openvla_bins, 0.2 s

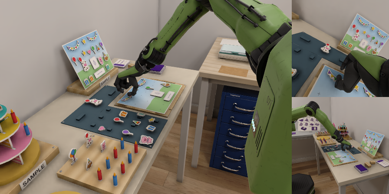R -84 -11 1015, -8 88 47, -88 -29 38, 8, tips 18 29 110, 18 62 108, 6 43 73, -10 40 66. Base. Camera 522, -1 -86 -51

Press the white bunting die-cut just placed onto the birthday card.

129 120 122 128 128 129 18 128 130 125 128 128 128 128 128 128 128 128 128 128 128 128
